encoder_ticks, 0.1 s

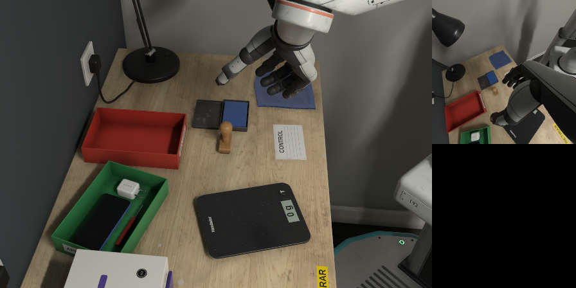R joints 26 3 97 -64 103 141, 439 -363 1179, 33 -53 -78, -93 -4 -37, 99, tips 21 6 177, 30 126 178, 6 127 178, -18 127 173, -39 137 151. Torso joints 514. Camera 1022 241 1797, -46 -55 -69, -77 64 1
2342,2080,3155,1316,3221,3647,99,21,6,177,30,126,178,6,127,178,-18,127,173,-39,137,151,514

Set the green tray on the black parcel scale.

2385,2065,3164,1418,3118,3538,79,21,17,177,30,115,178,6,115,178,-18,115,173,-39,131,154,514
